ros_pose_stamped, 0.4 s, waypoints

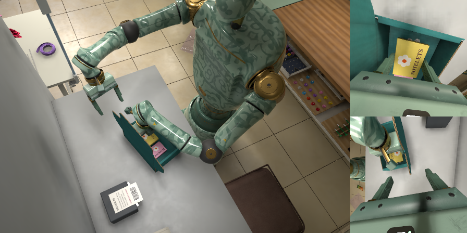R 586 -57 217, -10 43 -90, 98 19 -2, 86. L 497 59 53, 1 1 -100, -98 -19 -1, 69. Base. Camera 688 478 1117, -30 -36 -88, -85 51 8
right_pose: {position: {x: 0.5864, y: -0.0571, z: 0.2171}, orientation: {x: -0.622, y: -0.750, z: -0.136, w: 0.179}}
right_gripper: {position: 0.0863}
left_pose: {position: {x: 0.4965, y: 0.0588, z: 0.0529}, orientation: {x: -0.771, y: 0.636, z: 0.002, w: 0.007}}
left_gripper: {position: 0.0687}
base: {forward: 0.0000, left: 0.0000, turn_left: 0.000}

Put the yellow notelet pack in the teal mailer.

right_pose: {position: {x: 0.5862, y: -0.0571, z: 0.2173}, orientation: {x: -0.622, y: -0.750, z: -0.136, w: 0.179}}
left_pose: {position: {x: 0.4963, y: 0.0590, z: 0.0271}, orientation: {x: -0.769, y: 0.639, z: 0.003, w: 0.007}}
left_gripper: {position: 0.0653}
base: {forward: 0.0000, left: 0.0001, turn_left: 0.000}
